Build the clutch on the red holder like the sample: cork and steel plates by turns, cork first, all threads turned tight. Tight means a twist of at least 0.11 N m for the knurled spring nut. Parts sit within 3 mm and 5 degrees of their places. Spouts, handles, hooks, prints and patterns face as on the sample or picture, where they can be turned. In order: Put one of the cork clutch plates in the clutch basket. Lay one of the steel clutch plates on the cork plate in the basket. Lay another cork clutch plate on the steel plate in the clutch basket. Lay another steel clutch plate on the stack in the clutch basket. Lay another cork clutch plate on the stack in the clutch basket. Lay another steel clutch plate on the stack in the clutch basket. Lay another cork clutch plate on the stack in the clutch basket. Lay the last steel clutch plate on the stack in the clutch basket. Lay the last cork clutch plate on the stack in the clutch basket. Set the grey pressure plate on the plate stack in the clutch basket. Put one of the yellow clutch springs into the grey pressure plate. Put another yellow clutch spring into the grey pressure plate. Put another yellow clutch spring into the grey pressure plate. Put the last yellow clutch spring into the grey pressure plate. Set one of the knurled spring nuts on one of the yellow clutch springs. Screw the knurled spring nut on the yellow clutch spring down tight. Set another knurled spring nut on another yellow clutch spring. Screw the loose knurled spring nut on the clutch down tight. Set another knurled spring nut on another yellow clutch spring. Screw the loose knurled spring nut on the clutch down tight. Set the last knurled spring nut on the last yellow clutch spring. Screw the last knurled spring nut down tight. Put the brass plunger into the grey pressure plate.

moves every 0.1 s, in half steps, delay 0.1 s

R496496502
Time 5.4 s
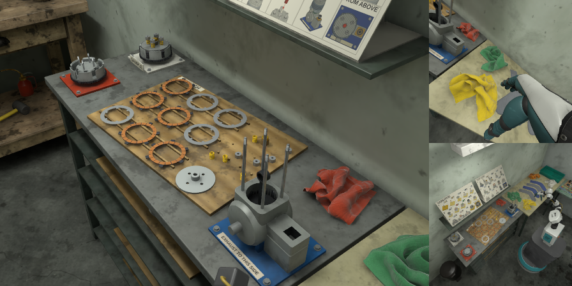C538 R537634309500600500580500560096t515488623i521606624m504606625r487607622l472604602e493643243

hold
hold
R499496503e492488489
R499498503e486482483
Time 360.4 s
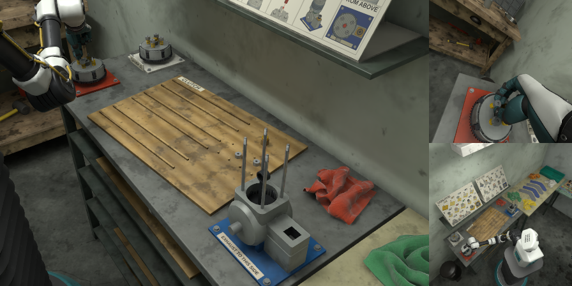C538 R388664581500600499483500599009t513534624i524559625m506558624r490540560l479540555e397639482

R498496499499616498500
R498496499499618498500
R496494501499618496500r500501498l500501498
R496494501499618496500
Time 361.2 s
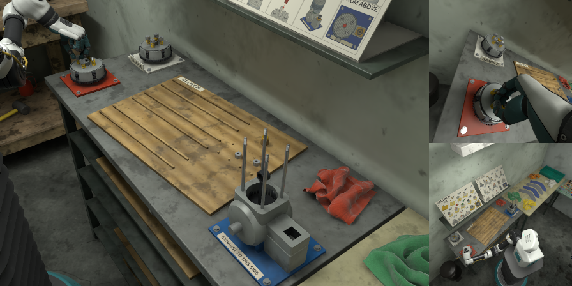C538 R387664581499600501599501510009t514534624i523559625m506557624r490542556l478542551e365631499

R500492500498544499500
R499492498499512498500
hold
Rt505515495m500496498r500501500
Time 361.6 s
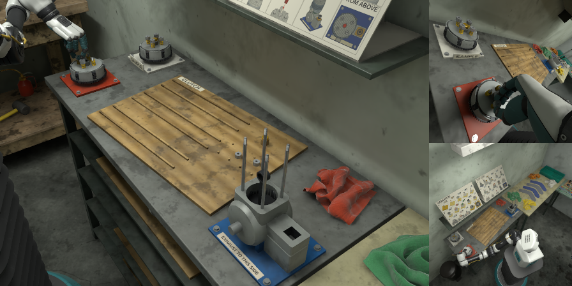C538 R387664581500600500595500470009t514534624i523559625m506558624r489542556l478542551e363622508

R500494500498498501500t502507498i499496499m500498499
R500494500498494501500t499500500i500501500m500501500r500499500
R500490500500482500500t500498500i500502500m500503500r500499500
R499486498500468500500t500498500i500502500
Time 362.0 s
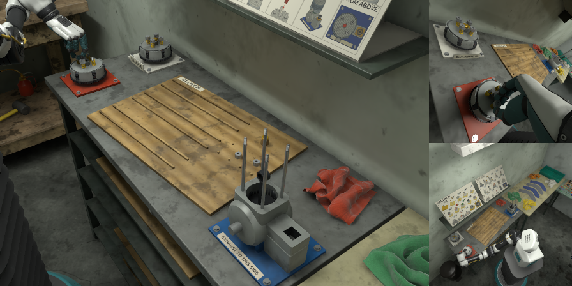C538 R387664581500600500596500471011t513533624i523559625m506558624r490543556l478542551e364622508

R498488499500444500500i500502500
R497492497500418500500
R496498495500400500500t501500500i500502500m500502501r500500503l501498502
R499496496499396498500t501499500r500499504l501498503
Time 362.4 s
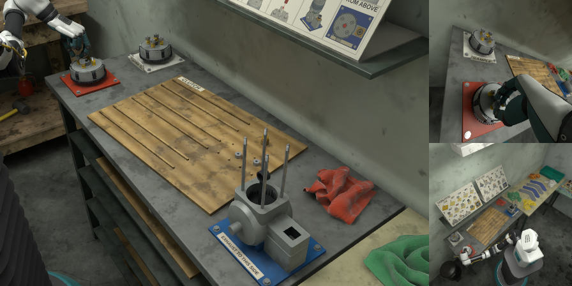C538 R387663582499600500598501518015t513531624i523562625m506561624r490542556l478542551e366633496

R499496498499394498500m501502501r500497505l501498506
R499496498500392500500r500499506
R499498498502394499500t501499500i500501500m501501500l500499503
R498496499502394499500r500501503l500500502
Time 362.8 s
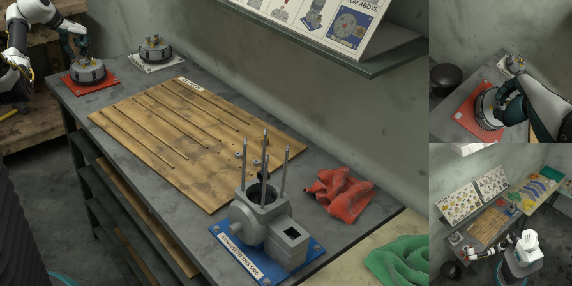C538 R387663581500600499566500575017t514530624i523563625m506562625r490540562l479539556e374639487

R498496499500392500500m500501500r500500502l500500502
R498496499499392502500r500500502
R499498498499392502500
R499498496501392502500
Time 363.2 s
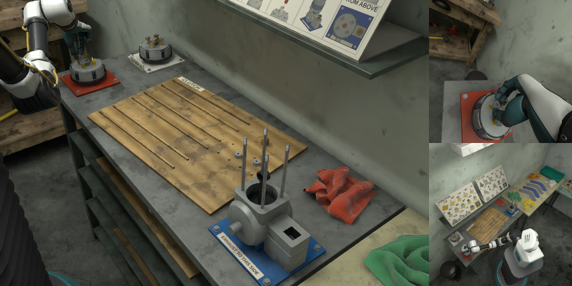C538 R387663582501600500486500599019t515530624i523564625m507563625r490540566l478539559e398638483

R498496499501394502500
R498496499498394501500
R500496500498392501500
R500496500499392502500
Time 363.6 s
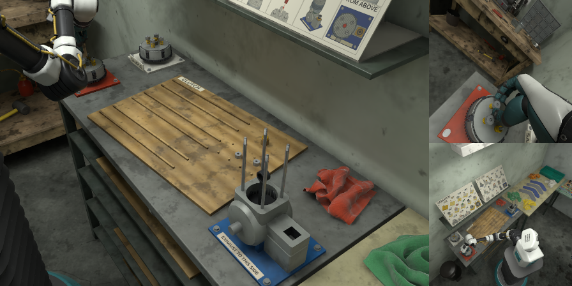C538 R387663581501600500428501569019t515530624i523564625m507564625r490540566l478539559e407631489

R499494498499394502500
R498494499500400500500
R495498497500412500500
R497502497500432500500
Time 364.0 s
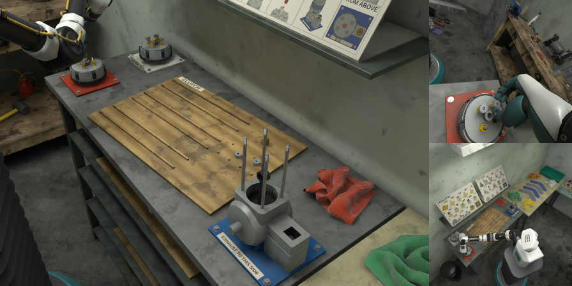C538 R387663582500600500400500494019t515530624i523564625m507564625r490540566l478539559e397616511

R498504494500458500500
hold
R499498496
hold
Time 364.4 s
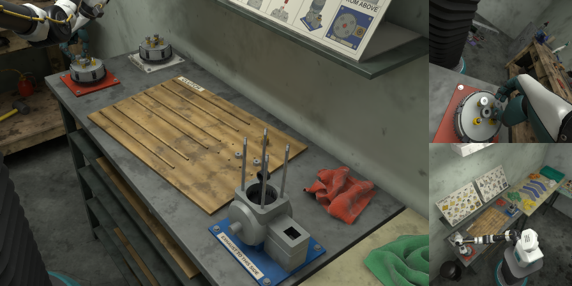C538 R387664581500600500405500469019t515530624i523564625m507564625r490540566l478539559e393611516

R498496499500500500500
hold
hold
R499496496499504498500t500503500i500496500m500496500
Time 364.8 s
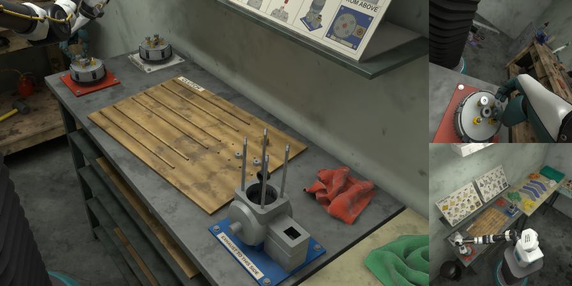C538 R387664582500600500405500468019t515530624i523564625m507564625r490540566l478539559e393611516

R499496496499512498500
R501496496500536500500i500496500m500496500
R501496496502564499500t500499500i501500500m499500500
R498498494502588499500t501506499i500497499m500498499r500500499
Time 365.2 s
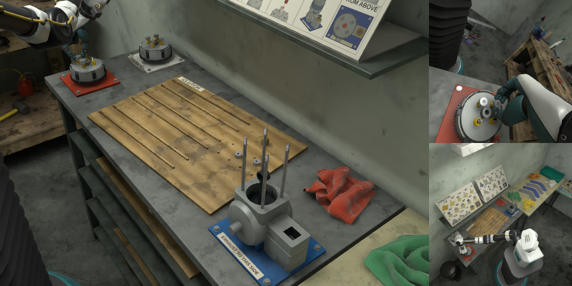C538 R387664582500600500402500480014t515531624i523561625m507560625r490540566l478539559e395614513

R497496497500602500500t501512496i499494497m500495497r500500497l501500497
R497496497501608502500t502516495i498492497m500493497
R498496499501608502500r500500497
R496496499502608501500t502514495i498492497m499493497r500500497l501501498
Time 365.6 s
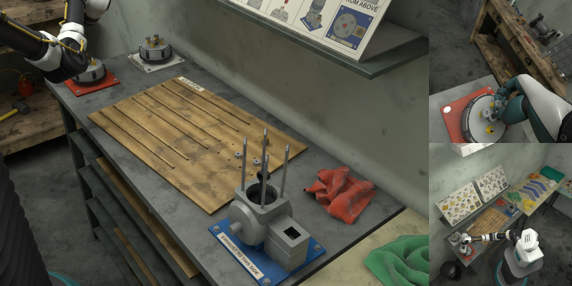C538 R388664581501600499411501546010t515535623i524560625m507559624r490540564l479539557e406627495

R496496499502608499500l501501498
R496496499500608500500r500500497l500500498
R498496501500608500500i499492498r500500497l500500498
R498494501500610500500
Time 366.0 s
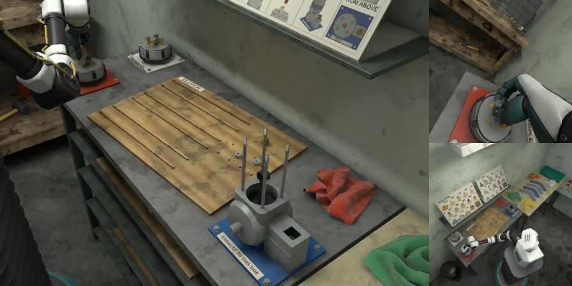C538 R387664581500600500468500595009t515535623i523559624m506558624r490540561l479540555e400637483

R498496501499612498500r500501497l500501498
R498496501499616498500
R498496501499614498500t501515495m500494498l500501498
R498496501498616499500
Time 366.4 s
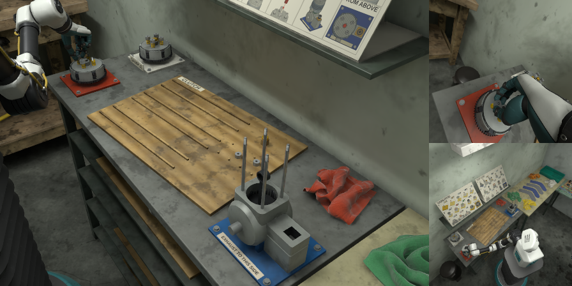C538 R387664581499600500545500589009t515534623i524559625m506558624r490541557l478541552e380641483

R500496500498616499500t501516495r500501499l500501499
R500496500498614499500
R499496498498614499500
R499494498498588499500r499502499
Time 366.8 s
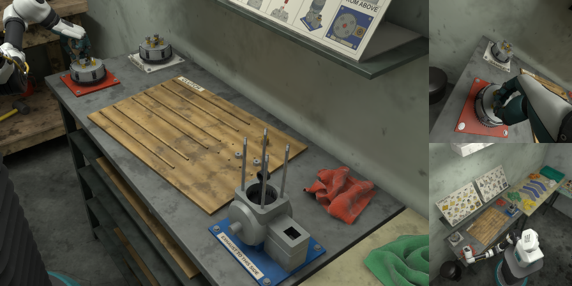C538 R387664581500600501596500529009t514534624i524558625m506557624r490542556l478542551e367634495

R499494498498542499500
hold
R499494496498502501500
hold
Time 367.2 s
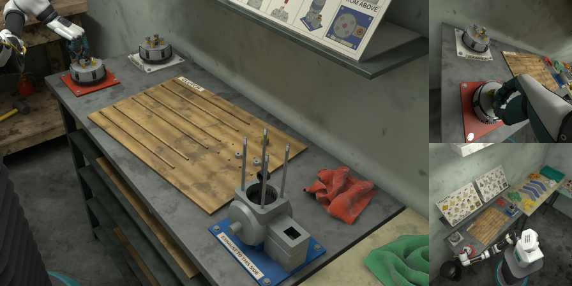C538 R387664582501600501600500490009t513534624i524558625m506558625r490543556l478542551e364627504

Rt503516495
R499494498498498501500t501507498i499497499m500497499
R499496498500494500500t500499500i500501500m500501500
R499492498500482500500t500498500i500502500m500502500
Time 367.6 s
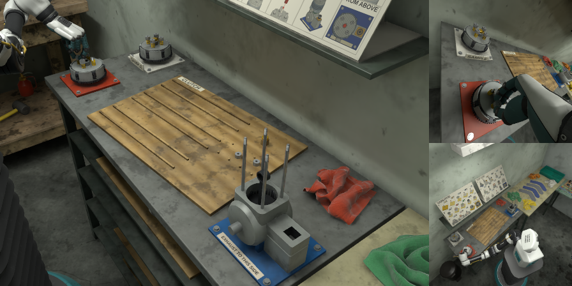C538 R387664582500600500599500490009t514534624i524558625m506558625r490543556l478542551e364626504

R499486496500470500500t500498500i500503500m500503500
R499486496500446500500i500502500
R499492496500418500500
R499498496500400500500i500502500m500502500r500498504l500498504
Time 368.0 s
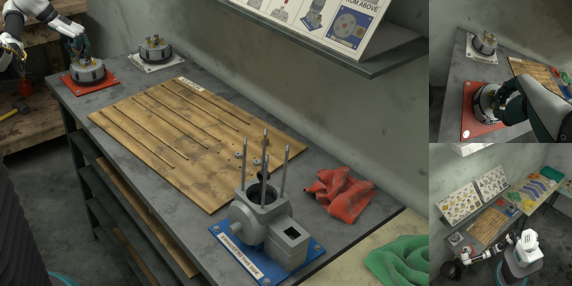C538 R387663582500600500599500512015t514531624i524561625m506561625r490543556l478542551e365631499

R499496496500394500500t501499500m500502500l500499503
R498496499500394500500r500498507l501498506
R498496499502394499500r500500504l501500503
R498498499502394499500r500500504l500500503
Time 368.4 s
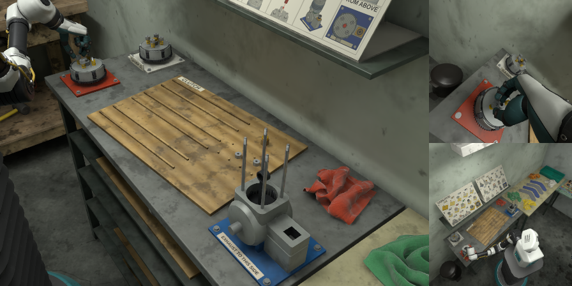C538 R387662581500600499565500576017t514531624i524563625m506563625r490541560l478540554e374639487

R497498497500394500500m501501500l500500502
R498500499500410500500i500501500r500500502
R499506498501434502500r500500502
R498508499499462502500l501500501
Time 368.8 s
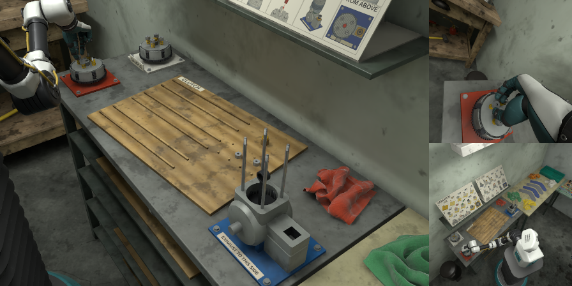C538 R387663582501600500500500600018t515530624i524563625m506564625r490541564l478540558e392640482

Rr500499501
R498498499500498500500r500499501
Rl500499501
Rm500499500
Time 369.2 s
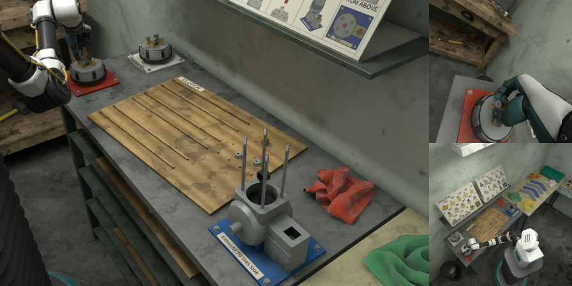C538 R387664582500600500483500598018t515530624i524564625m507564625r490540566l479540559e397639482

R499496498500502500500t500503500i500497500m500496500
R499498498500506500500
R498498499500526500500i500496500m500496500
R498498499500554500500t500498500i500496500m500496500
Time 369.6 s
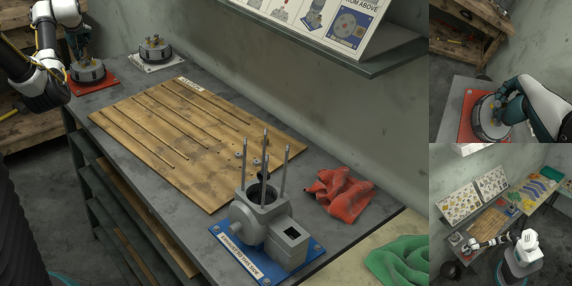C538 R388664581500600500485500599015t515532624i524562625m507561625r490540566l478539560e396639482

R496496499500580500500
R498496499500596500500t501506499i499499500m499498499r500500499l501500499
R498498499499604498500t502514496i499496498m499495497r500500497l501500497
R499498498499608498500t502519494i498494497m499492496
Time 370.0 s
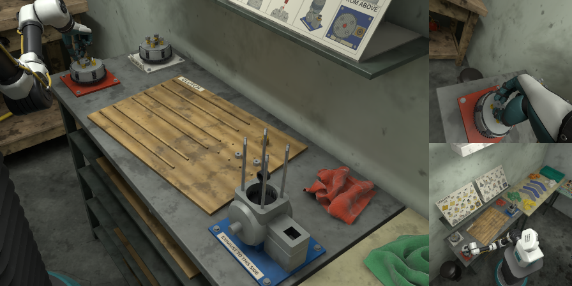C538 R387664582499600500534500594013t515531624i524559625m507559626r490540566l478539560e383641483

R498496499499608498500r500500497
R499496498500610500500i499493498r500500497l501501497
R500496500499610498500m500491496
R499496498499608498500r500500497
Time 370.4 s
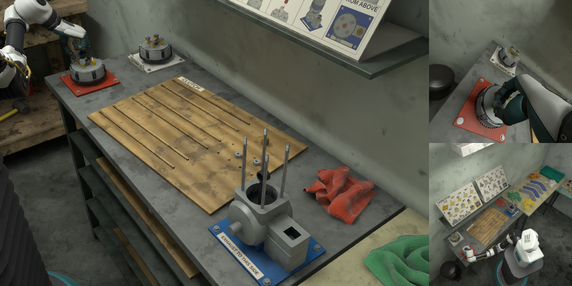C538 R387664581499600500590501544010t514534623i523558624m506559625r490540562l479539556e368636492

R499494498499582498500t504516495r500501497l500500498
R499494496500538500500
R499494496500510500500t505510497i499498499m499493497r500501497l500500498
Rl500501498
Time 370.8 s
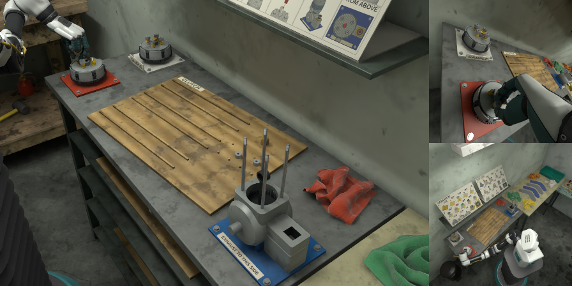C538 R387664582500600500599500490009t512534623i524557624m507559625r490541559l479540553e364627504

Rt505512497i499497499
R499496498500496500500t502506499i500498500m500497499l500501500
R499496498500494500500t499500500i500499500m501500500r500500501l500499501
R499494498500484500500t499497500i500502500m501503500l500499501
